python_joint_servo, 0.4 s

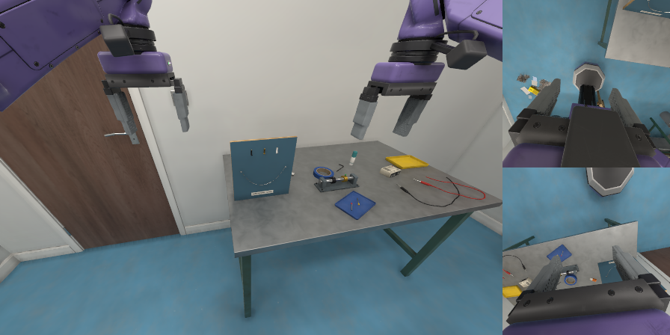R joints 169 31 30 67 80 152 128, 434 -339 1250, 0 0 -100, 0 100 0, 94. L joints 152 -2 32 37 55 -160 93, 496 121 1265, 0 0 -100, 0 -100 0, 94. Torso joints 637. Camera 138 -14 1375, 83 -13 -54, -16 -99 0
right.servo_j([2.955, 0.546, 0.522, 1.171, 1.403, 2.657, 2.241])
right.gripper.move(0.094)
left.servo_j([2.647, -0.028, 0.559, 0.642, 0.962, -2.786, 1.615])
left.gripper.move(0.094)
torso.move(0.637)

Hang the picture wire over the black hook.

right.servo_j([2.945, 0.529, 0.532, 1.195, 1.390, 2.618, 2.193])
right.gripper.move(0.043)
left.servo_j([2.645, -0.028, 0.559, 0.640, 0.963, -2.787, 1.615])
